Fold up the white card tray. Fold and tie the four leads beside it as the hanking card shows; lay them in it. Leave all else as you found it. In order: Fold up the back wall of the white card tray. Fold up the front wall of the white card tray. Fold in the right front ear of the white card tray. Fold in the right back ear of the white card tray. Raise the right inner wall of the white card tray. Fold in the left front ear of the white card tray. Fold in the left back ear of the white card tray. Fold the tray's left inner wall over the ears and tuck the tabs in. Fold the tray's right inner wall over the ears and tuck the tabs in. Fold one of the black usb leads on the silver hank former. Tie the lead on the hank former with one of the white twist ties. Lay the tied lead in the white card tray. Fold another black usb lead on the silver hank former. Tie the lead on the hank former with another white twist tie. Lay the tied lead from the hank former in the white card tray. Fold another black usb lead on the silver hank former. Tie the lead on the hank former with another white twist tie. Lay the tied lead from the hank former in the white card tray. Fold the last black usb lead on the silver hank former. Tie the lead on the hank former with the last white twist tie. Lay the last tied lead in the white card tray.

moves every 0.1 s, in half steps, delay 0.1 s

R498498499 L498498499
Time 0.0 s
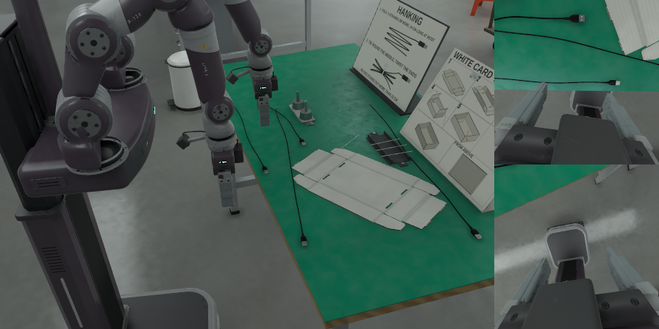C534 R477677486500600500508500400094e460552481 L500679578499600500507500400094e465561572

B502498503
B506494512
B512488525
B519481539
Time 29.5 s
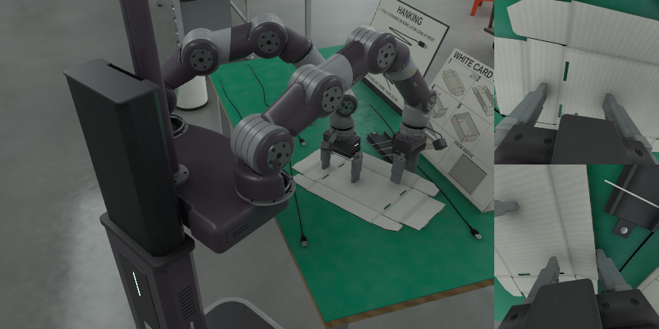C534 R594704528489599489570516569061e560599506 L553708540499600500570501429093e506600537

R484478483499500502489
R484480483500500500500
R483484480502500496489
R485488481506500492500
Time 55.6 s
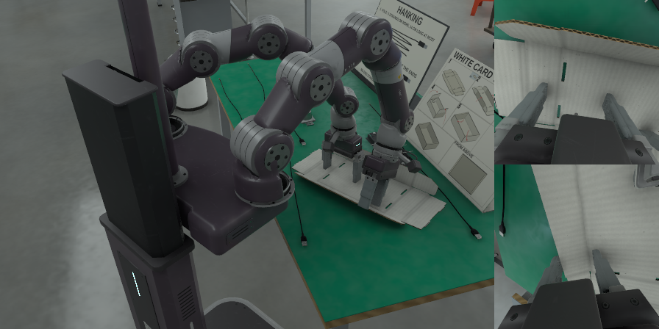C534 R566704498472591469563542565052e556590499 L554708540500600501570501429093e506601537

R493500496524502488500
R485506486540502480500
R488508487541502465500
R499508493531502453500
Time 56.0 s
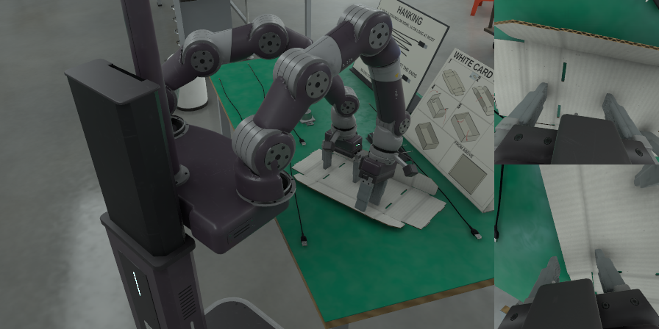C534 R564704497482598488568521570060e552582491 L554708540500600500570501429093e506601537

R504506500522500457500
R503502504513498475500
hold
hold
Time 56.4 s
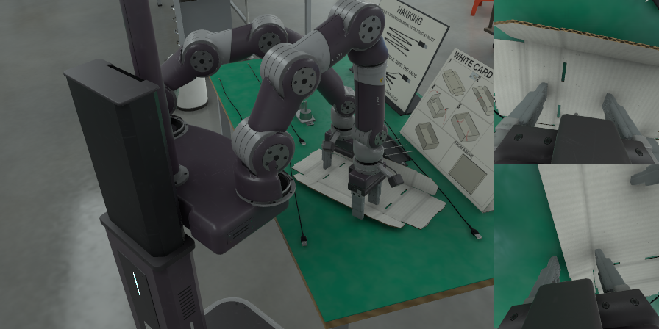C534 R563705497505600502570495572060e548580489 L554708540500600501570501429093e506601537

hold
R508508506505500491500
R510514512510500480500
R512512515509500482500
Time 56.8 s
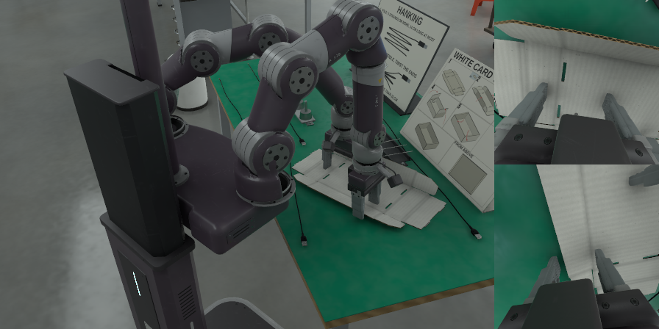C534 R564706498509599505569490571060e546581488 L554708540500600500570501429093e506601537

R515502514
R518494518
R515484514501500498495
R518474518
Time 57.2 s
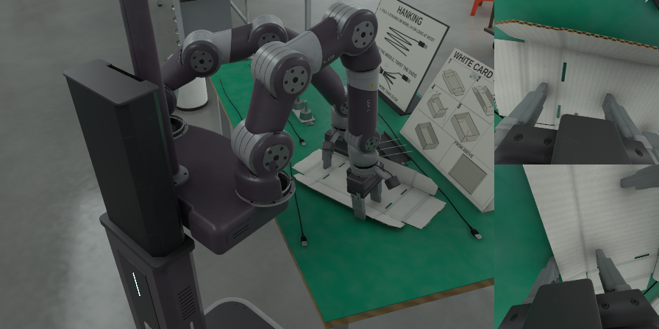C534 R566706499514599507569485571062e545581488 L554708540500600501570501429093e506601537

R519472519501500498489
R520474522499500502500
R522478523498500504490
R522482523495500509500
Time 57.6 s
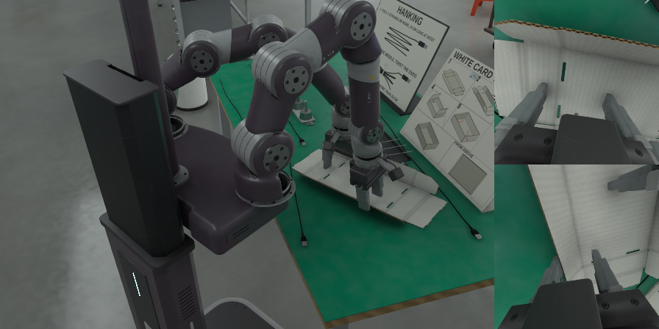C534 R568700502512599507569487571041e545576488 L554708540500600501571500430093e506601537

R520488522490502515489
R519494519492500516500
R521498520493500514500
R523506521
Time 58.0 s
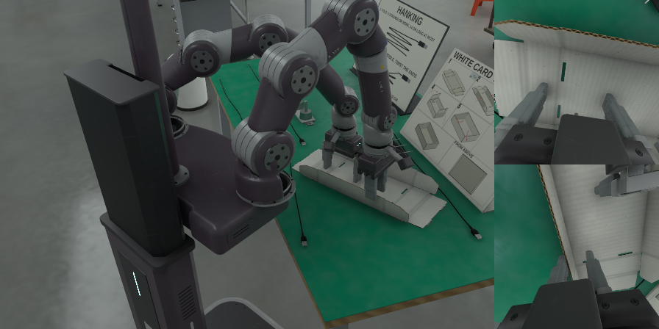C534 R571698505502600501570498572031e547578491 L554708540500600501571500430093e506601537

R526512524499500502500
R525518522
R520522517
R512518511
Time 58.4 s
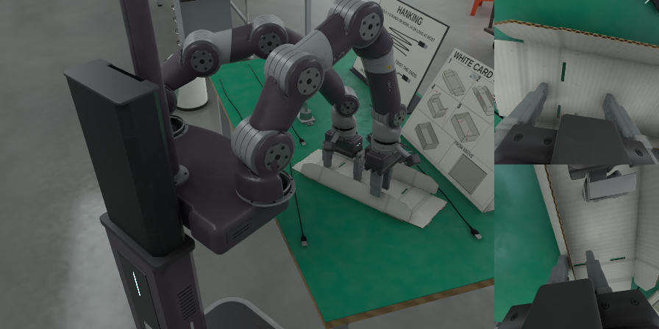C534 R575701509499600499570501572031e550581494 L554708540500600501571500430093e506601537

hold
R496492495
R486474484
R471466469
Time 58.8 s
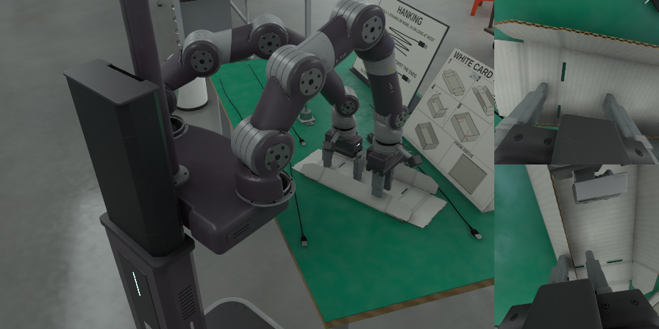C534 R575700509499600499570501572031e549579493 L554708540500600501571501430093e506601537

R458470458
R467482467
hold
hold
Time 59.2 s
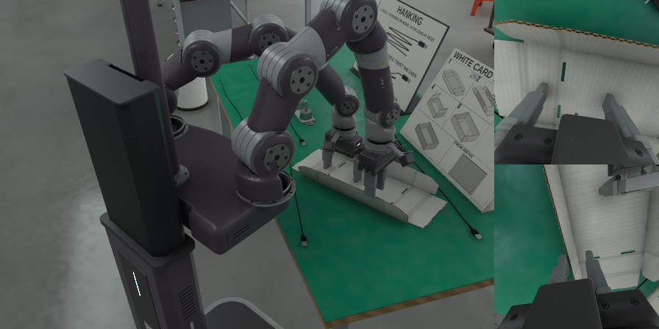C534 R568695502500600500570500572030e544574488 L554708540500600501571501430093e506601537

R501500498
hold
R501500498499502502482
R501492471505516507500
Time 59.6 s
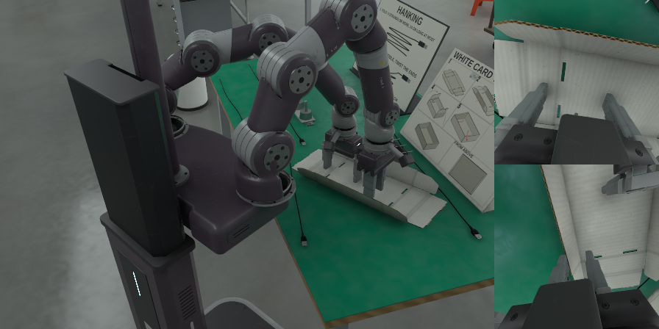C534 R568695502500600500570500571028e544574488 L554708540500600501571500430093e506601537

R502484431510538516471
R504486410512548520500
R508500414512548520500
R516526438506542514500
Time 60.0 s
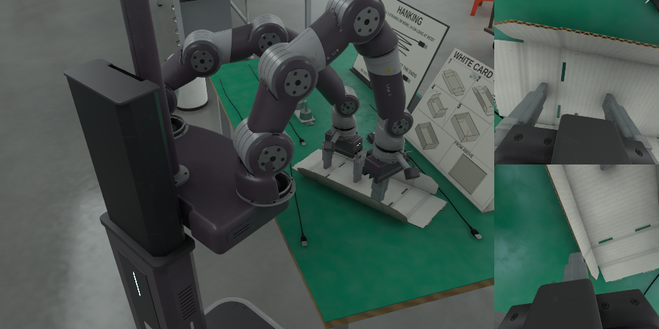C534 R569693488490599508586504552000e548573474 L554708540500600501571500430093e506601537

R527552469498536508500
R538556501495532504500
R546544524496528503500
R547526531495526502500
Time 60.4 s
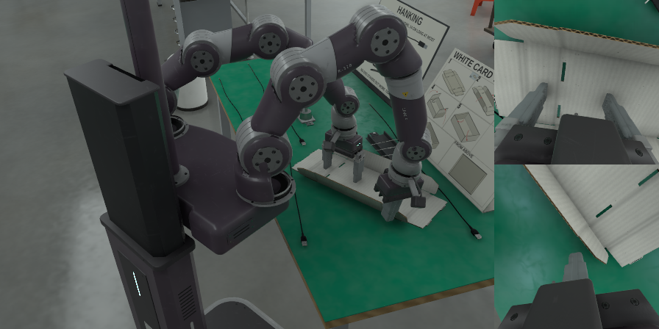C534 R575702483487598512596509528000e558583473 L554708540500600501571500430093e506601537

R544510527495524502500
R536502527496524503500
R530502533496524503500
R523500539497524501500
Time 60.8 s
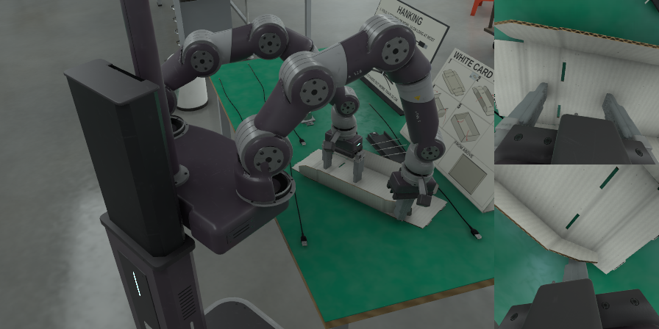C534 R584704489487598511599512511000e561586477 L554708540500600501571501430093e506601537

R514500543497522501500
R502500544498522504500
R495500545498524504500
R485500542496524503500
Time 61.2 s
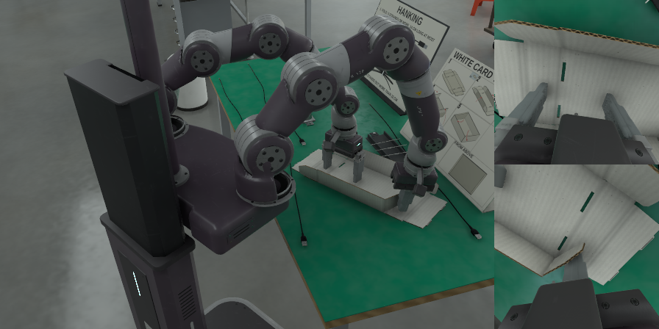C534 R586704498487598511599514494000e561587482 L554708540500600501571501430093e506601537

R476500537496524503500
R468500528498524504500
R462500521498524504500
R458500512496522503500
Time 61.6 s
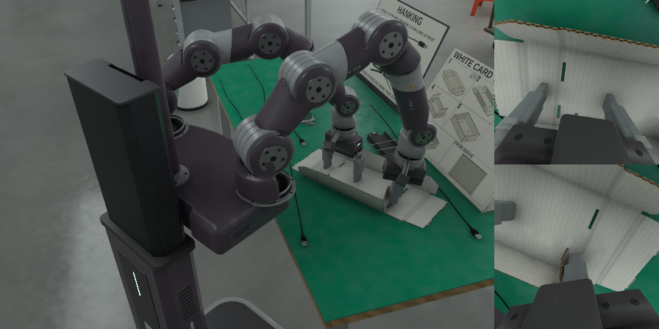C534 R580704505487598512596515476000e558586487 L554708540500600501571501430093e506601537

R457498505496522503500
R478478504498522504500
R513448509498522504500
R548436520499522502500
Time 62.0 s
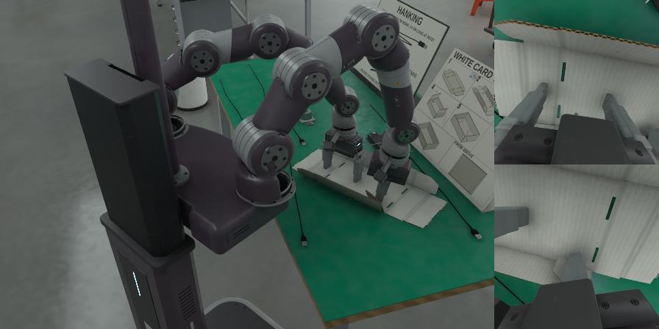C534 R574701506487599512590516460000e554581487 L554708540500600501571501430093e506601537

R571446532500522500500
R601466552502524496500
R628484570506526492500
R640496578507528490500
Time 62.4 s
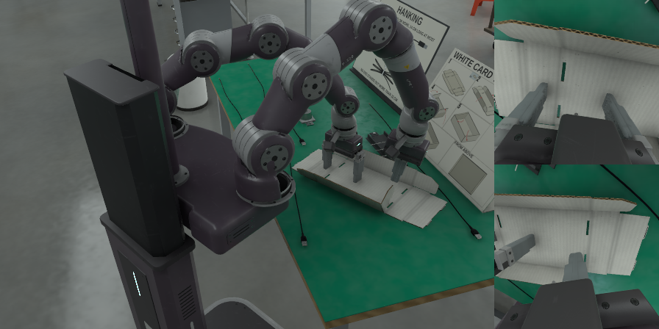C534 R591691515491599514583515446000e557583489 L554708540500600501571500430093e506601537

R641500577508526488500
R602528550504518493500
R552562513500508500500
R504572479497502505500
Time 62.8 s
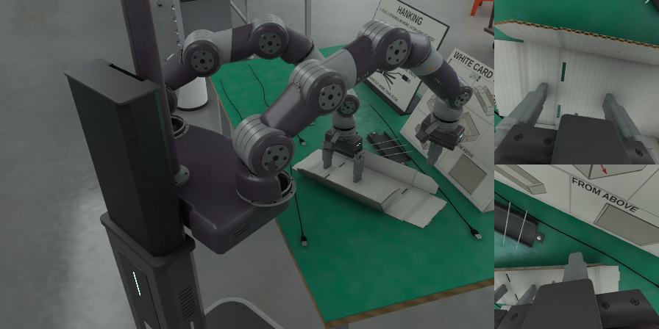C534 R615695527497598517574514434000e566599494 L554708540500600500571500430093e506601537

R475554456496500507500
R465530450494500508500
R470512453495500506500
R472504463497500505500
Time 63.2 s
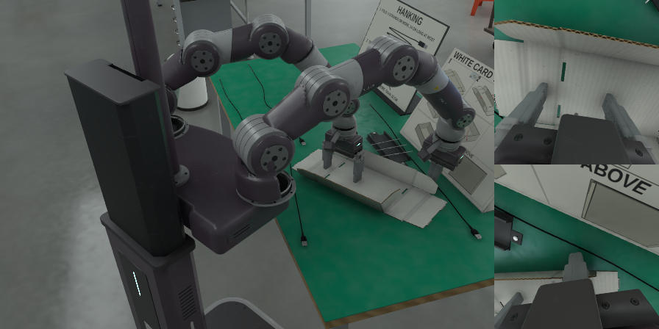C534 R610704518492599514572515433000e568601491 L554708540500600501571500430093e506601537

R467504467498500504500
R463502476497500505500
R457502483496500507500
R456500493496500507500
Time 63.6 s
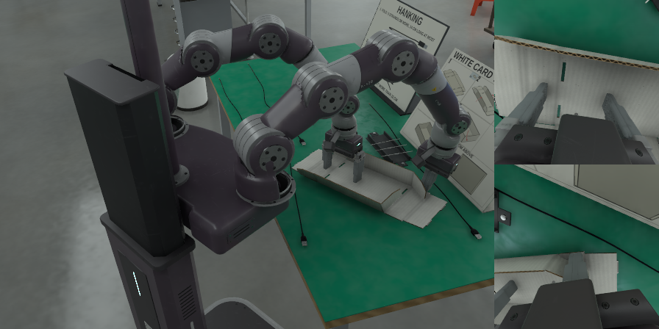C534 R604704513489599513572517432000e566596489 L554708540500600501571501429093e506601537

R457500505
R458500517
R463500524
R470500532
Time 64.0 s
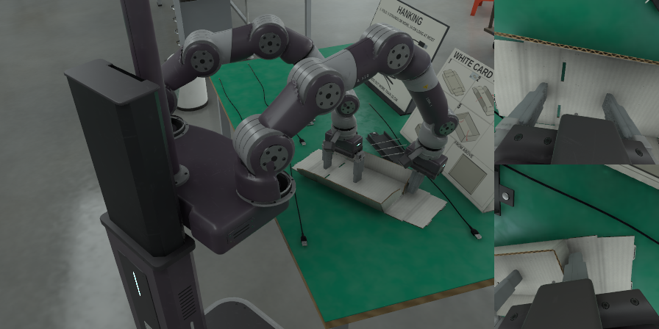C534 R595704514487598512571517432000e563593491 L554708540500600501571501429093e506601537

R476500537
R485500542
R494498542
R499470520
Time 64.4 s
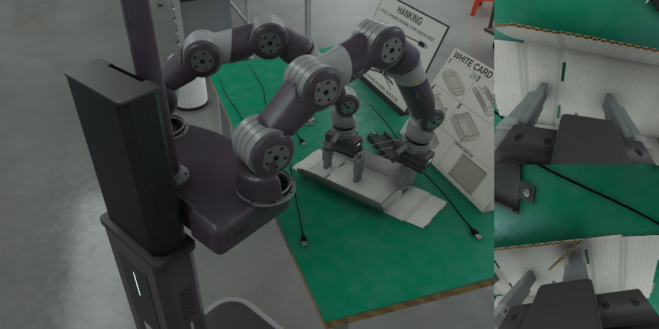C534 R591704522487599511571517432000e561593496 L554708540500600501571501429093e506601537

R497432485500500500510
R504418453499500497506
R519430433496498495500
R545456413491500491506
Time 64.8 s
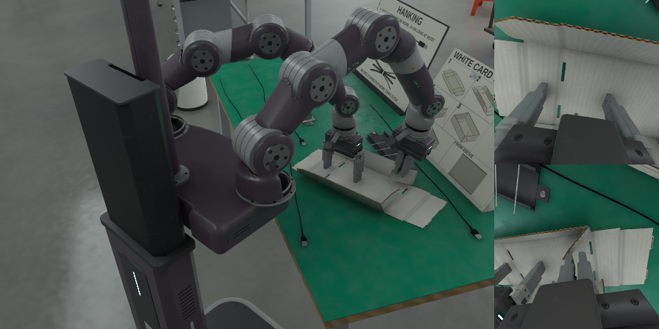C534 R591692517489599511572516432002e556583490 L554708540500600501571500429093e506601537

R567482395487500486510
R578500387483500485500
R580510388481500484500
R564536414487500486500
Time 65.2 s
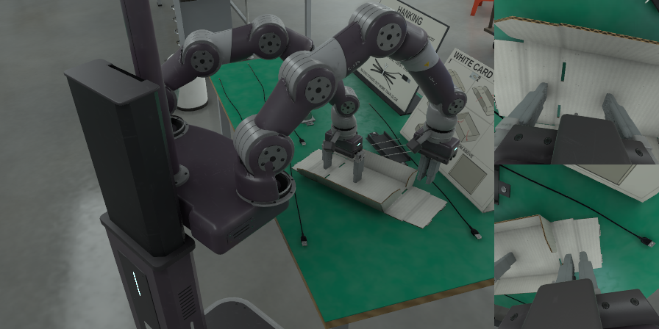C534 R605688497498600502573503431012e560583480 L554708540500600501571500429093e506601537

R542570445
R521568472
R508534488496500498500
hold
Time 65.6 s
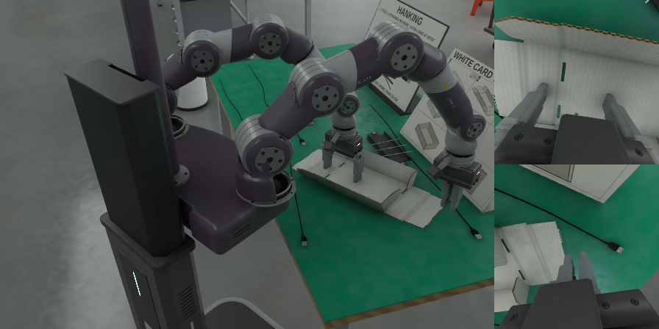C534 R613699486502600498573498431012e566591478 L554708540500600501571501429093e506601537

hold
hold
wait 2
R498500499
hold
